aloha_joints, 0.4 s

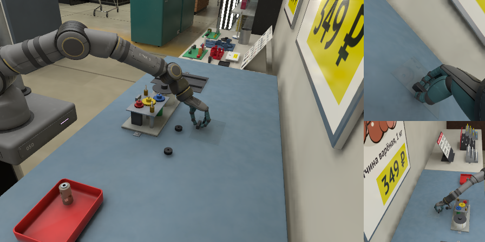R joints -26 59 10 59 -54 35 68, 635 287 19, 9 0 -100, 100 -3 9, 16, tips 12 25 104, 18 52 106, 3 55 105. Torso joints 533. Base. Camera 759 -486 528, -20 81 -55, 95 29 9
[-0.453, 1.026, 0.177, 1.036, -0.946, 0.616, 1.191, 0.19, 0.012, 0.025, 0.104, 0.018, 0.052, 0.106, 0.003, 0.055, 0.105, 0.533, 0.000, 0.000, 0.000]

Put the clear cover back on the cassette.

[-0.453, 1.026, 0.177, 1.036, -0.946, 0.616, 1.191, 0.09, 0.013, 0.027, 0.105, 0.018, 0.049, 0.105, 0.003, 0.047, 0.105, 0.533, 0.000, 0.000, 0.000]
